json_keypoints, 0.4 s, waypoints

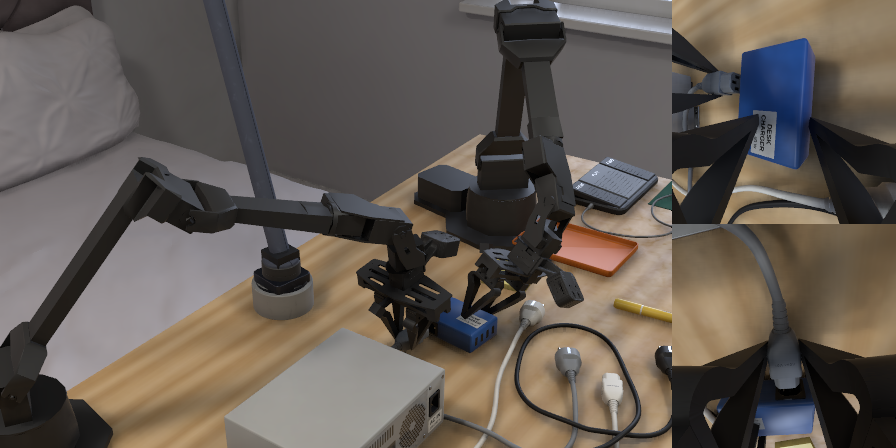R 236 53 27, -2 15 -99, -100 -9 1, 26. L 270 169 35, -29 -48 -83, -9 88 -47, 46. Camera 1051 -752 817, -68 57 -46, 65 76 -3
{"right": {"points": [238.6, 35.6, 146.0, 258.9, 55.1, 27.0, 213.0, 51.2, 27.5]}, "left": {"points": [304.5, 226.0, 135.0, 267.1, 197.8, 19.7, 273.0, 140.1, 50.6]}}

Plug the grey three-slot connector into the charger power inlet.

{"right": {"points": [237.1, 42.2, 143.4, 252.7, 60.3, 24.4, 216.6, 57.9, 24.8]}, "left": {"points": [304.6, 226.2, 134.9, 267.1, 197.1, 20.1, 272.9, 141.1, 50.1]}}
